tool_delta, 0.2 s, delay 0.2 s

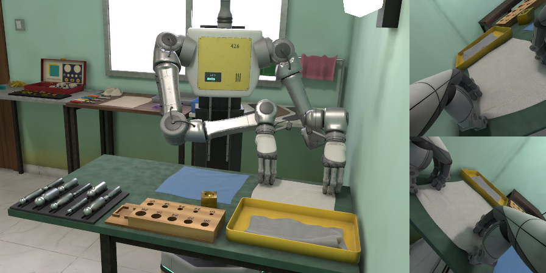R 230 506 1262, 0 100 -2, -9 -2 -100, 42, tips 13 17 134, 25 75 136, 7 76 135, -11 76 131. L 411 506 1196, -1 100 -2, 21 2 98, 44, tips 13 -15 134, 25 -76 135, 6 -76 135, -11 -76 131. Base. Camera 1303, 1 28 96, 100 -2 0

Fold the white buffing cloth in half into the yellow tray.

R498508502499500500484t501508500i500491500m500492500r500492500 L501493502501500500485t501492500i500508500m500508500r500508500 B500500500
